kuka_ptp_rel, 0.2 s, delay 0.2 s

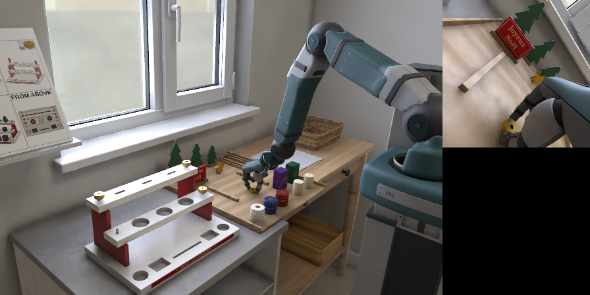R joints 104 60 106 -29 -15, -67 -549 825, -17 -7 -98, -3 -100 8, 11, tips 14 26 124, 15 61 125, 6 44 70. Torso joints 740. Base. Camera 935 196 1439, -70 -63 -35, -68 73 3

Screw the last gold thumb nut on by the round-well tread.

PTP_REL {A1 0.05, A2 -1.39, A3 1.02, A4 0.34, A5 -0.04}
GRIP(0.0)
SET_middle({middle_x 0.1, middle_y 0.1, middle_z -1.8})
